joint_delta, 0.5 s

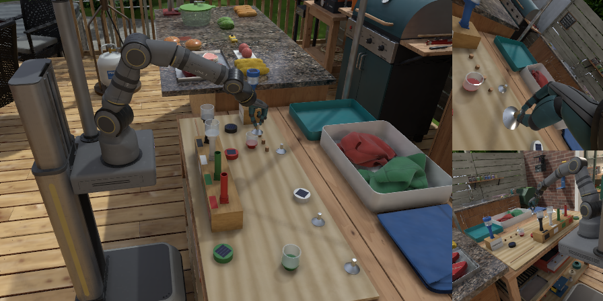R joints 27 19 21 99 15 29 -34, 560 -27 215, 1 0 -100, 97 24 0, 1, tips 13 30 104, 14 49 105, 5 38 53. Torso joints 532. Base. Camera 220 -1162 872, 16 82 -55, 98 -19 0

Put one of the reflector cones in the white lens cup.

R583216480652648660386499t501510496i501490496m500500500 B500500500
